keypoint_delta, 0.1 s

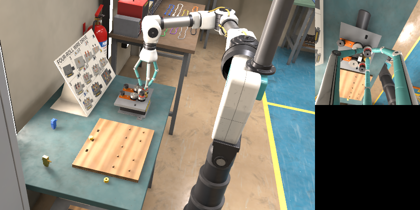R 38 797 1304, 0 100 -1, 92 -1 -40, 31, tips 0 -22 200, 19 11 199, -19 11 199. Camera 918, 7 57 82, 99 -12 0

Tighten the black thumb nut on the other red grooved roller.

R500500500496501472503501532t500501499i500500500m500500500
